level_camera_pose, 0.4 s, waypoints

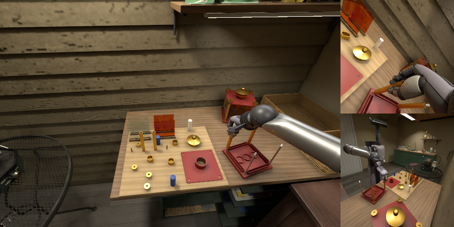R 258 464 460, 0 100 2, -8 -2 100, 5, tips 13 28 105, 20 44 106, 5 48 106, -8 36 48. Base. Camera 593, 0 61 79, 100 0 0
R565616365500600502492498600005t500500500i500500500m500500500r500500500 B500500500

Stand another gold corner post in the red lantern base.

R565621365500600502492498600000t500506498i500498500m500495498r500500501
